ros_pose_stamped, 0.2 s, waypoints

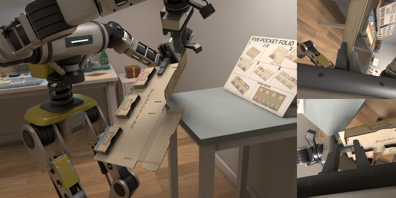R 470 75 1108, -23 50 -83, 6 -85 -53, 28. L 377 110 1005, 5 -85 -53, -22 -53 82, 1. Camera 817 -555 1191, -57 75 -33, 81 59 -6
right_pose: {position: {x: 0.4699, y: 0.0752, z: 1.1078}, orientation: {x: -0.955, y: -0.061, z: 0.102, w: 0.271}}
right_gripper: {position: 0.0285}
left_pose: {position: {x: 0.3774, y: 0.1100, z: 1.0051}, orientation: {x: 0.870, y: -0.085, z: 0.075, w: 0.479}}
left_gripper: {position: 0.0014}

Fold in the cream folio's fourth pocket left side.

right_pose: {position: {x: 0.4637, y: 0.0898, z: 1.0855}, orientation: {x: -0.955, y: -0.061, z: 0.102, w: 0.271}}
left_pose: {position: {x: 0.3776, y: 0.1102, z: 1.0050}, orientation: {x: 0.870, y: -0.084, z: 0.076, w: 0.480}}
left_gripper: {position: 0.0001}
